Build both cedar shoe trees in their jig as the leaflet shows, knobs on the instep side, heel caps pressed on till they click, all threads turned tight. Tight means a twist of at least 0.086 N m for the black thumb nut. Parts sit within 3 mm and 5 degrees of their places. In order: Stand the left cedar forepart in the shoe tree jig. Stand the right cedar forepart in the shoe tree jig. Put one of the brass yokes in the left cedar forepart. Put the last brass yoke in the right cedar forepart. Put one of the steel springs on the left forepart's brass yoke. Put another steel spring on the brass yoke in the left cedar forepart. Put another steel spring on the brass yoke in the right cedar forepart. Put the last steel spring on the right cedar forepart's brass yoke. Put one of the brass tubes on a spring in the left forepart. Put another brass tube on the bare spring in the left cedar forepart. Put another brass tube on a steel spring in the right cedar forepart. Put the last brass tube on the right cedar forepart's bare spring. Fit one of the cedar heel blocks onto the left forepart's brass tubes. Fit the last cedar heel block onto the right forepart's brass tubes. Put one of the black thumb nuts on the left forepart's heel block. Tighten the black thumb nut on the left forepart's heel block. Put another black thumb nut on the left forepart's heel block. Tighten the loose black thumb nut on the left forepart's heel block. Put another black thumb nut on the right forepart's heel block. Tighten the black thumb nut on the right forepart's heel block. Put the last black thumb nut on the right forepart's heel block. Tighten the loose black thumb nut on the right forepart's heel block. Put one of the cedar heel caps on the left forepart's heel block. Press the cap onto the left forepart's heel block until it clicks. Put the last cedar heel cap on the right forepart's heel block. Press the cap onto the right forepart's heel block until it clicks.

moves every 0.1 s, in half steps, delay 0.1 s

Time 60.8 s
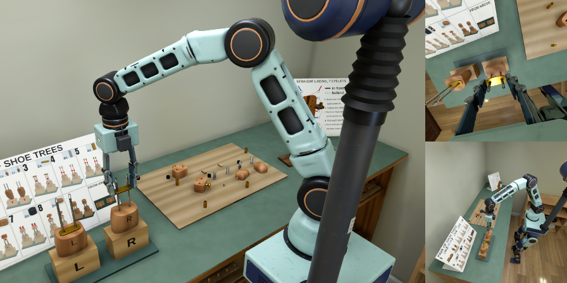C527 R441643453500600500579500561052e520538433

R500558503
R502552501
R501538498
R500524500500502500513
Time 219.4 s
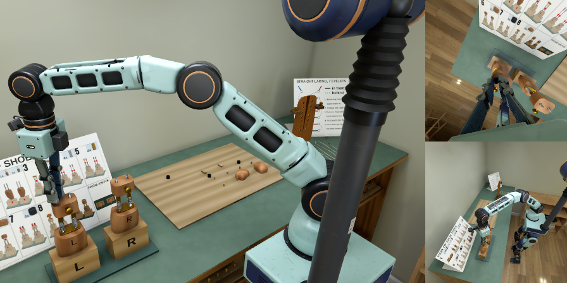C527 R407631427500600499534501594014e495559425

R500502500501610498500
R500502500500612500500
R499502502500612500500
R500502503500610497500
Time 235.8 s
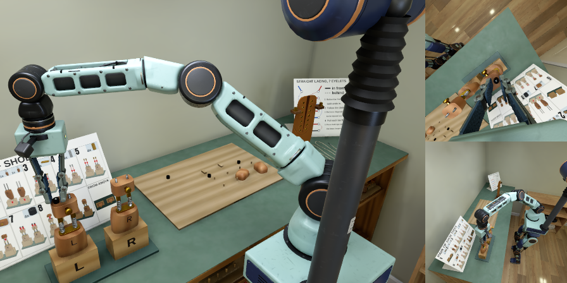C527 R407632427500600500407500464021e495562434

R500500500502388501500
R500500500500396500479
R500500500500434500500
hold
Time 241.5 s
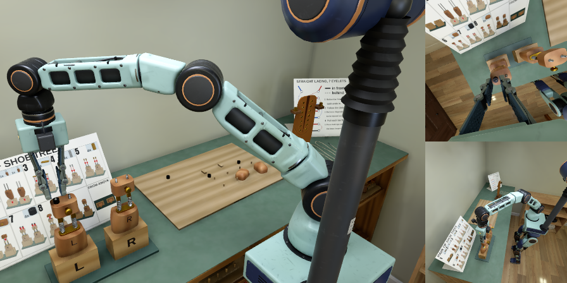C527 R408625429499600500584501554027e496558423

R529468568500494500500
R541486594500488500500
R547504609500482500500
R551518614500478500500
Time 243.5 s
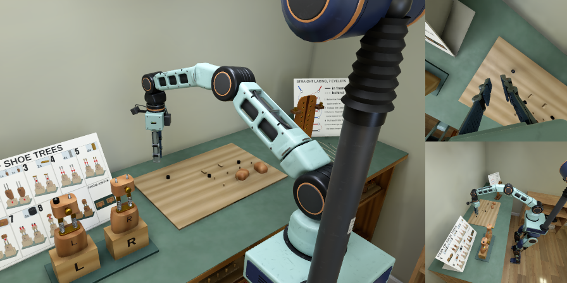C527 R456669540500600499500501600027e516580479

R528564567502492501500
R519550546
R510534524
R502520511503500500500
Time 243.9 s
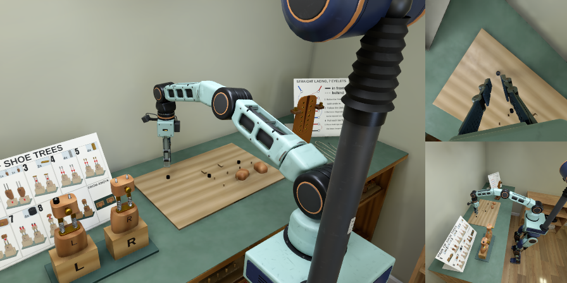C527 R460681550500600499496501600027e516594485

R499508504
hold
hold
hold
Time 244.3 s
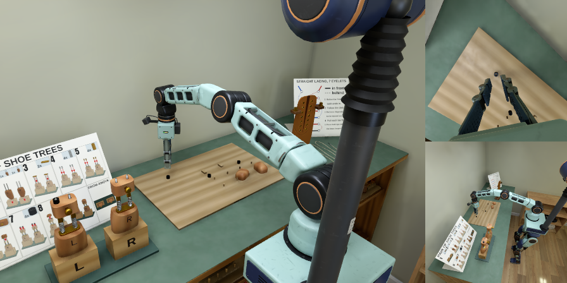C527 R460682551500600500496500600027e516595485

hold
R500506500500502503500
R497512500501508506500
R497518500500516510500
R497520500501524513500
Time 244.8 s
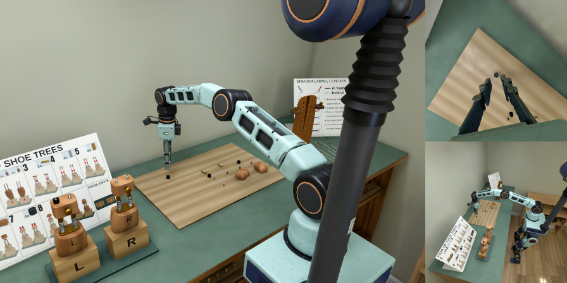C527 R460684551497600500500500600027e518592485

R499522502501528516500
R497526500503526517500
R499532502503518512500
R498536499501510506500
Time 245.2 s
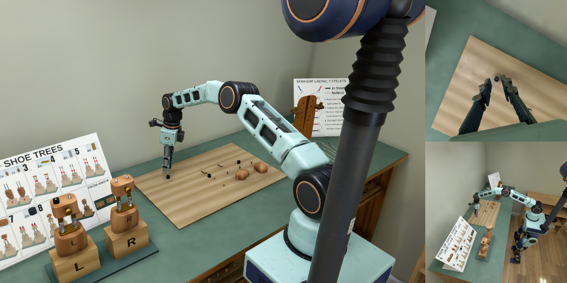C527 R460688551488599502517500598027e521588486

R500534500500504503500
R502526501
R502512501
hold
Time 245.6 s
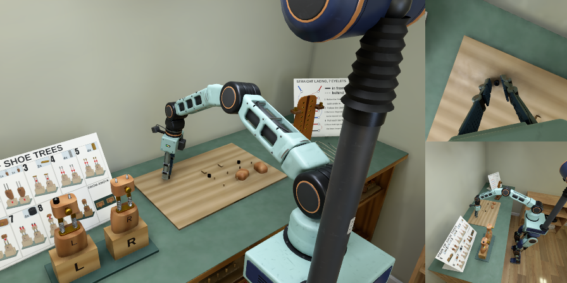C527 R460696551485599504522500598027e522589487

hold
hold
R500500500500500500473
hold
hold
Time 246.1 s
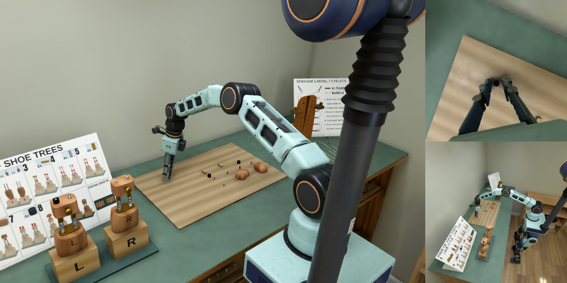C527 R459696551485599504522500598027e522589487

hold
hold
hold
hold
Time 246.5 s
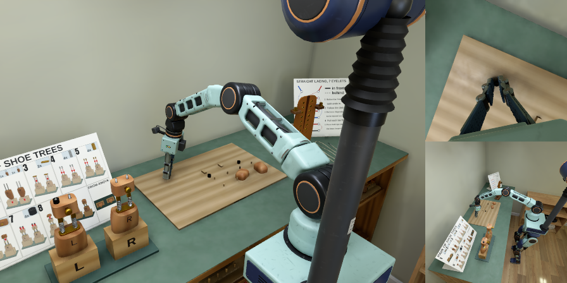C527 R459696551484599504522500598014e522589487

hold
R500488500
R500472497
R495448489
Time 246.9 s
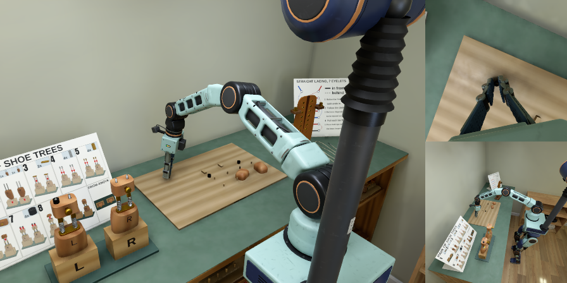C527 R459693551484599504522500598013e522587487

R489428477498498499500
R479420447498494499500
R470422419500490500500
R461428400500484500500
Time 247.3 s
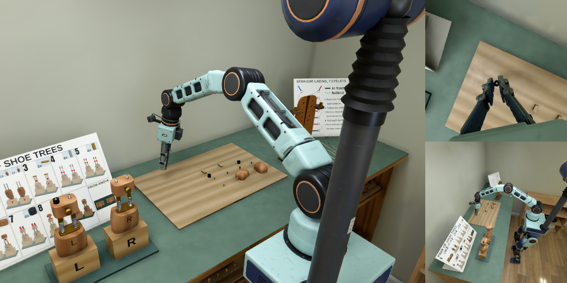C527 R455677540484599504518499598013e523572480

R458434395498478499500
R459438393497474498500
R459438393498470499500
R456436391498470499500
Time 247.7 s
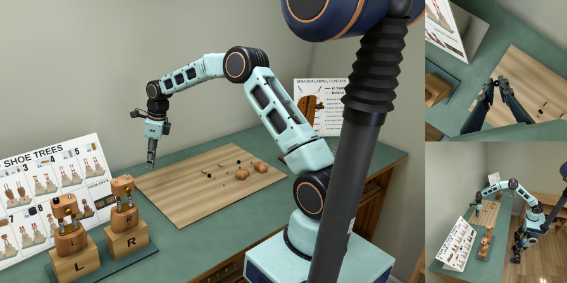C527 R447664520484599501502499600013e523561471

R459438393498470499500
R457438392498470499500
R457438392498470499500
R458438391498470499500
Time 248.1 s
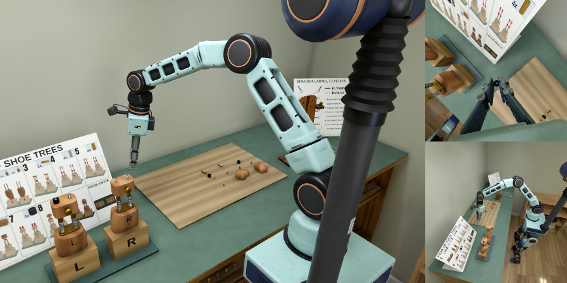C527 R438650496485599497479499598013e522551461

R458440391499470502500
R457440392499470502500
R457442392498470499500
R456444391498472499500
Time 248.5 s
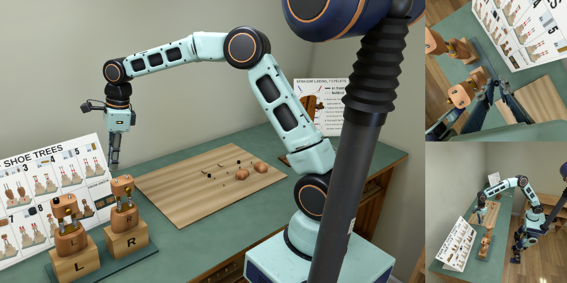C527 R427635469486599493455500589013e519546450

R457444389500474500500
R458446391500478500500
R457450392499484502500
R461464405497490500500
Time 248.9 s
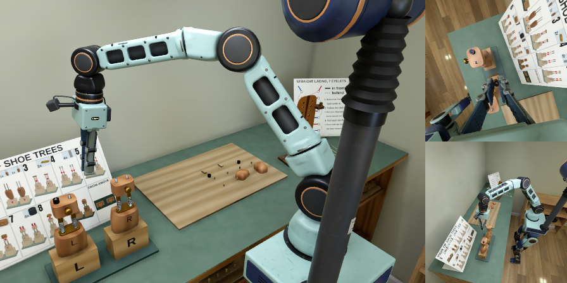C527 R418623445487599491441499581013e514546441

R469476420500494500500
R480492449
R489504475
R494508491497500500500
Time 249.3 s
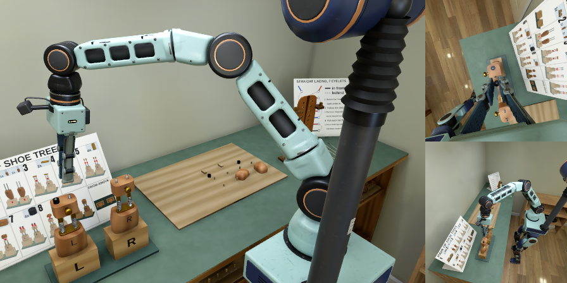C527 R413621432488599491439499579013e510547436

R498504496
hold
hold
hold
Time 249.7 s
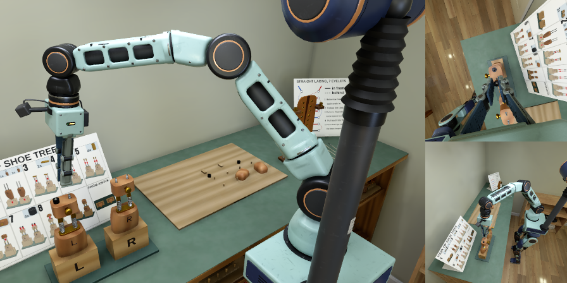C527 R413621432488599490439500579013e509547436

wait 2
R500502500
R500508500
R500512500
R500512500
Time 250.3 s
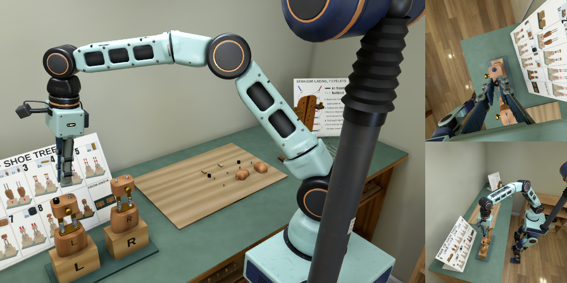C527 R413623432488599490439500579013e509548437

R500510500
R500510500
R500512500
R500512500
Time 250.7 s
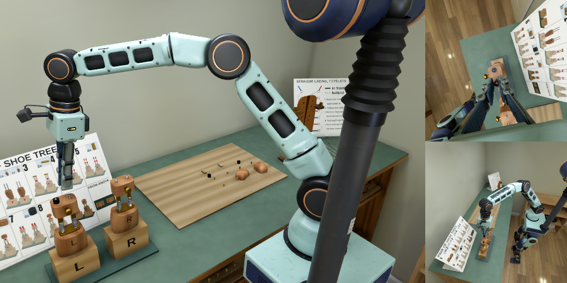C527 R413625432488599490439500579013e509548437

R500512500
R500512500
R500512500
R500510500
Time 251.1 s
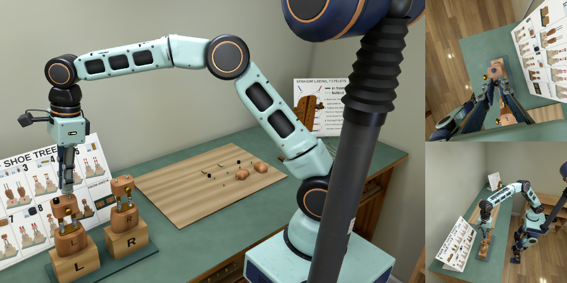C527 R413628432488599490439500579013e509548437

R500510500
R500512500
R500512500e499504509
R500512500
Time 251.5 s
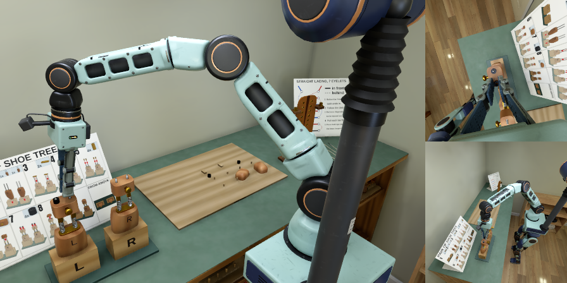C527 R413630432488599490439500579013e509549438

R499510502
R500510500
R500510500
R499500502
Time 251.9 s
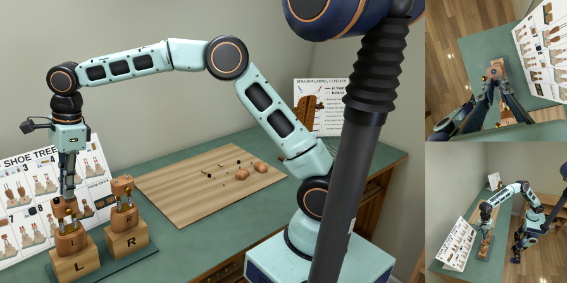C527 R413631432487599490439500579013e508549438

hold
hold
hold
hold
hold
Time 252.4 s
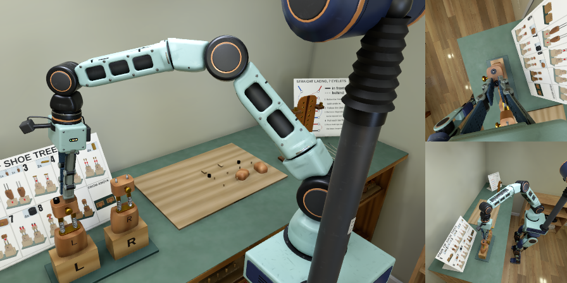C527 R413631432488599490439500579013e508549439

R500500500500500500510
R500500500500500500507
hold
hold
R500498500502486501500
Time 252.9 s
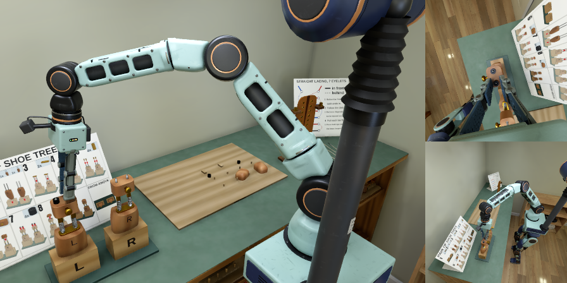C527 R413631432488599490439500579021e508549439

R501492498503452500500
R503490500505422496500
R502496501505412496500
R501500498504412498500
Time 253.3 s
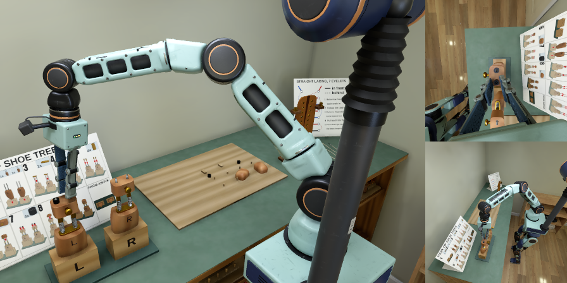C527 R413630432494599489412500548021e505554441

R503500500506412499500
R502500501507412500500
R500500500506412502500
R500500500506412502500
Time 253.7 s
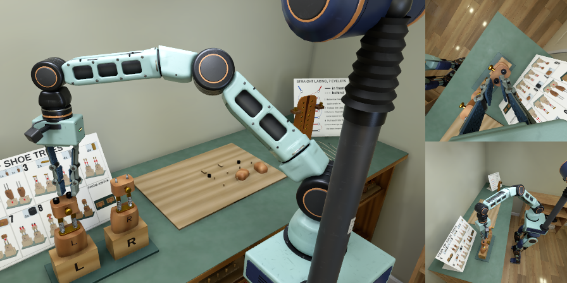C527 R413630432501600491400500491021e501558442

R502500501505412504500
R502500501505412504500
R500500503504414505500
R498500499504412505500
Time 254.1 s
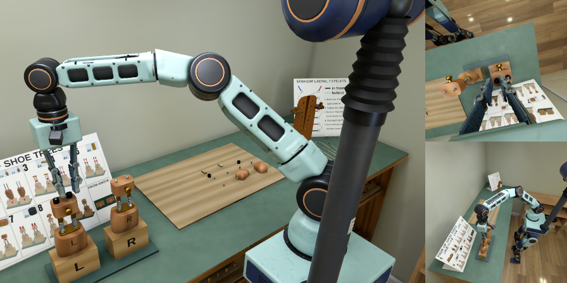C527 R413630432503600497434500425021e499560442

R498500499502412507500
R500502500502424507500
R500506503500460503500
R500508500500488500491
